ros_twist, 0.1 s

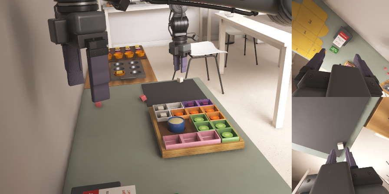R -140 -484 70, 0 0 -100, 30 -95 0, 31. L 394 187 337, 5 4 -100, 22 -98 -3, 94. Base. Camera 462 658 517, -32 -86 -41, -93 37 -7

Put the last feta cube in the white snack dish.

right_twist: {linear: {x: 0.000, y: 0.001, z: -0.026}, angular: {x: 0.00, y: 0.00, z: 0.00}}
right_gripper: {position: 0.031}
left_twist: {linear: {x: 0.000, y: 0.000, z: 0.000}, angular: {x: 0.00, y: 0.00, z: 0.00}}
left_gripper: {position: 0.094}
cmd_vel: {linear: {x: 0.000, y: 0.000}, angular: {z: 0.00}}
